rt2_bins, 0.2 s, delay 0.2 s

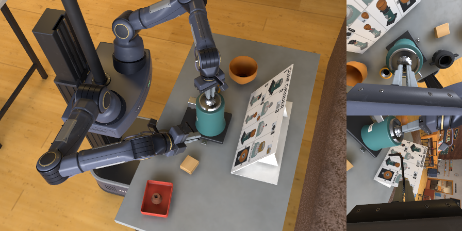R 498 -277 311, 60 62 -50, 35 36 87, 4. L 493 -40 241, 1 1 -100, -70 -71 -1, 9. Base. Camera 714 -918 1503, -22 50 -84, 96 28 -9

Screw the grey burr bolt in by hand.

0 128 128 128 128 128 128 255 128 128 128 127 128 45 254 128 128 128
